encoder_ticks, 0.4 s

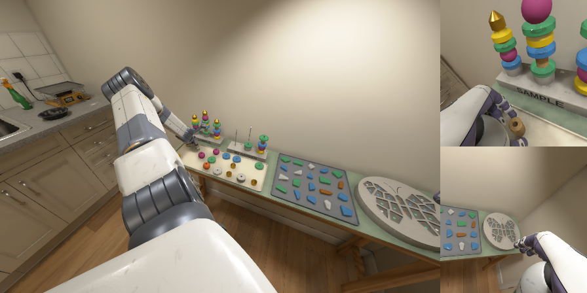R joints 117 15 -78 101 -98 101 -96, 477 31 424, 0 0 -100, 100 0 0, 96, tips 15 -12 123, 21 106 124, 4 106 125, -13 107 122, -28 104 102. L joints 15 107 -75 90 26 -22 153, 285 770 25, 33 0 -94, -1 -100 0, 20, tips 15 -22 125, 15 -71 125, 7 -43 74, -10 -40 66, -22 -39 59. Torso joints 686. Base. Head 63 40. Camera 89 76 608, 35 68 -64, 89 -46 0
3375,2220,1164,3197,931,3199,956,96,15,-12,123,21,106,124,4,106,125,-13,107,122,-28,104,102,2214,3263,1189,3069,2344,1797,3788,20,15,-22,125,15,-71,125,7,-43,74,-10,-40,66,-22,-39,59,686,0,0,2048,2761,2500

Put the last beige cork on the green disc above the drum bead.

3375,2220,1163,3197,931,3199,956,96,15,-12,123,21,106,124,4,106,125,-13,107,122,-28,104,102,2214,3263,1189,3069,2344,1797,3788,9,15,-31,125,15,-65,125,7,-43,74,-10,-40,66,-21,-39,60,686,0,0,2048,2760,2500
